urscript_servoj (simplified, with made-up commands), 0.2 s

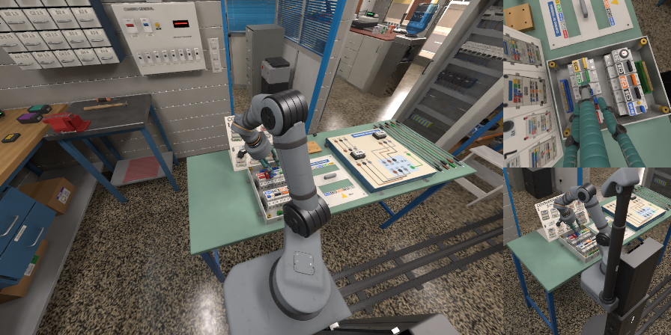R joints 29 -45 24 110 -50 68 79, 525 -124 127, -1 -46 -89, -88 -41 22, 44. Torso joints 763. Base. Camera 16 145 736, 65 -21 -73, -30 -95 0
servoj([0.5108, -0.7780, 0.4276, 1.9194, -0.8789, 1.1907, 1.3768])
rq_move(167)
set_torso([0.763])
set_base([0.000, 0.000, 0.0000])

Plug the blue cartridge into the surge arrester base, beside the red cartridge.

servoj([0.5121, -0.7822, 0.4413, 1.9252, -0.8786, 1.1719, 1.3975])
rq_move(193)
